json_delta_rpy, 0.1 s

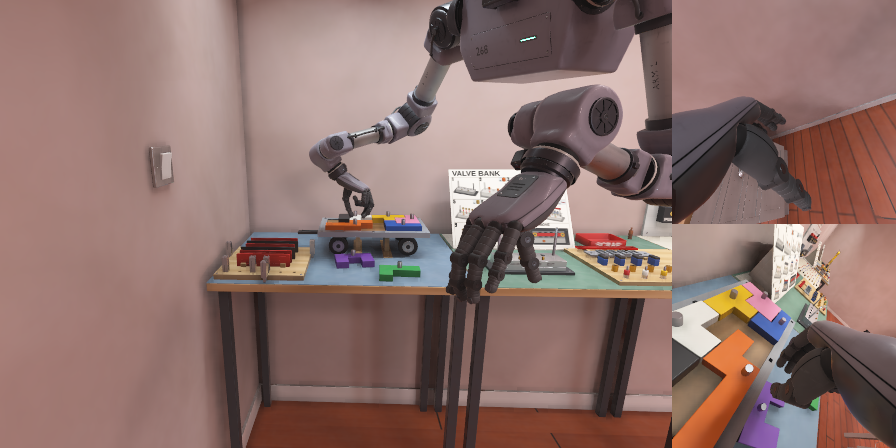R 185 -473 136, -1 3 -100, -93 36 2, 23, tips 15 28 124, 22 66 125, 5 66 125, -11 40 66, -27 38 59. L 340 301 222, -1 9 -100, -100 4 2, 96, tips 15 12 123, 26 -105 124, 5 -106 125, -16 -106 122, -40 -102 103. Base. Camera 699 664 415, -35 -90 -24, -93 36 0

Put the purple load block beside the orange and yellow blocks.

{"right": {"position": {"x": 5.5, "y": 6.1, "z": -15.3}, "rotation": {"roll": -0.6, "pitch": 0.0, "yaw": -2.2}}}
